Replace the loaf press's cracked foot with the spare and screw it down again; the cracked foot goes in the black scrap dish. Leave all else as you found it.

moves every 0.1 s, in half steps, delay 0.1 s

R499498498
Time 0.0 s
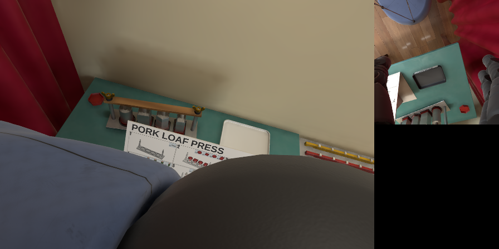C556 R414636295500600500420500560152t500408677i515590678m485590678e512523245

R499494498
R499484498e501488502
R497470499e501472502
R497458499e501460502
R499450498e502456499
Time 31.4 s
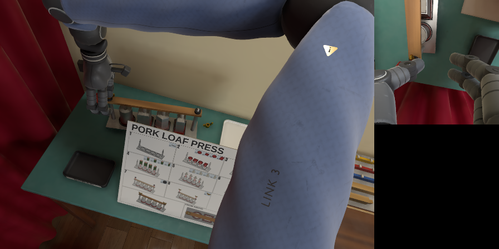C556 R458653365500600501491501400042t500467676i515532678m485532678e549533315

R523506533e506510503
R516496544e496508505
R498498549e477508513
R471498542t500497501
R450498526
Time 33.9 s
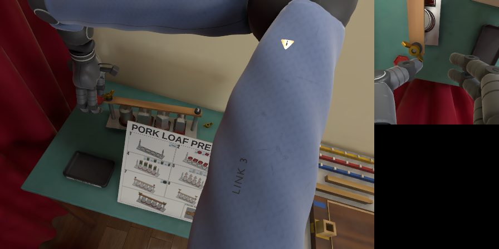C556 R451654366500600500491501400046t500464677i515532678m485532678e544533317

R554498497t500504499
R551498521
R532498544t500501500
R508498555
R480498550t500498501
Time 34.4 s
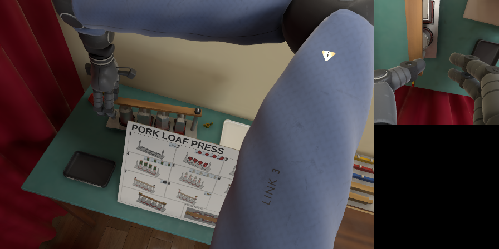C556 R462654371500600500491500400040t500470676i515532678m485532678e549534315

R459498537e451504519
R446498515t500497501
R442496492
R453496467t500498500
R471496450t500499500
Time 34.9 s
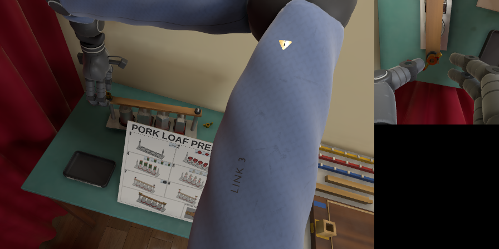C556 R453654376500600500491500400043t500467677i515532678m485532678e539534319

R496496445
R520498447
R542498465t500503499e548498484
R553498488t500504499e546498483
R550498515e533502488
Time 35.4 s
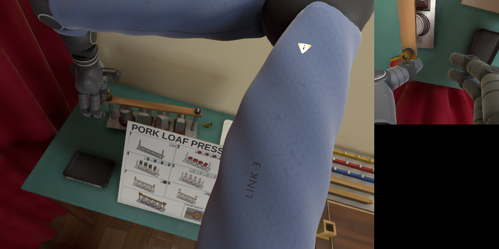C556 R455654364500600501491501400044t500466677i515532678m485532678e548533315

R540498537t500502500
R515498551
R492498555t500498500
R466498542t500497501
R449498524t500496501
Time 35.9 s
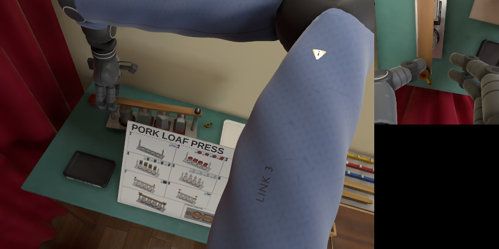C556 R461654375500600499491499400040t500470676i515532678m485532678e545535317

R442498499
R447496475t500497500e468498509
R464496454t500499500
R486496443
R515498445t500502500
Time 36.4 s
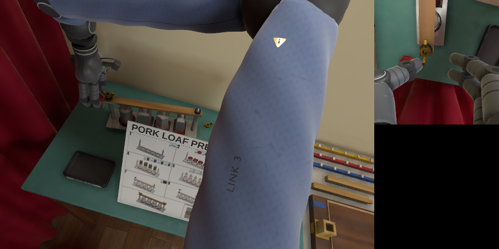C556 R450654373500600500491500400045t500464677i515532678m485532678e538534319

R535498457t500503499
R549498481t500504499
R553498504t500504499
R545498530t500502500e521502493
R527498547
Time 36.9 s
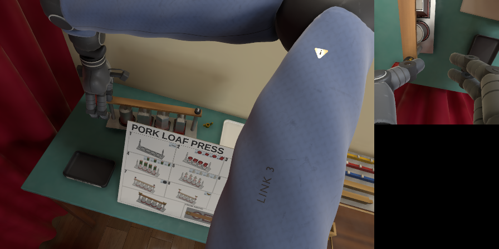C556 R459654365500600500491500400041t500468676i515532678m485532678e549534315

R497496555
R472498548t500498500
R453498531
R445498508
R452496481
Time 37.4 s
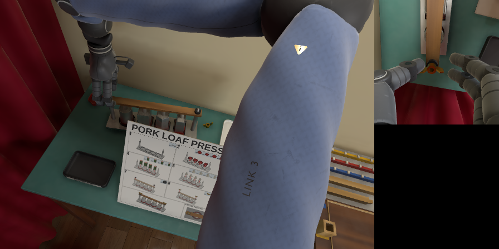C556 R456654377500600499491499400042t500467676i515532678m485532678e541535318

R467496462
R482496469
hold
hold
hold
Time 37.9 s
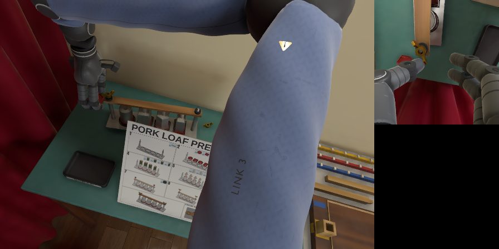C556 R450654372500600500491500400042t500467676i515532678m485532678e539535319

R501498502500492500500t500503500i500496500m500496500e497496499
R506498506500484500500t500501500i500499500m500499500
R509500511500474500500t500505499i500496499m500496499
R511502515500468500500t500501500i500499500m500499500
R512502516500464500500t500504499i500496499m500497499
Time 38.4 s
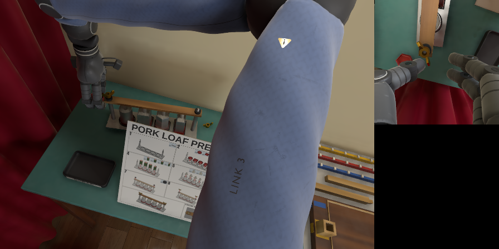C556 R451654374500600500502500400038t500469676i515530678m485530678e539533318

R513502515500462500500t500501501i500499501m500499501
R512500516502462499500t500502500i500499500m500499500
R511500515502466499500t500499501i500500501m500500501
R509500511500474500500
R507500508500482500500
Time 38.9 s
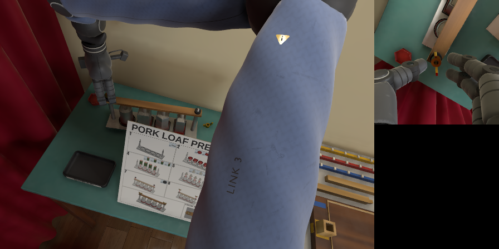C556 R455655378500600500535500406033t500472676i515527678m485528678e538532317

R502500503500490500500
hold
hold
Rt500504500i500495500m500496500
Rt500505500m500495500
Rt500505500i500494500m500495500
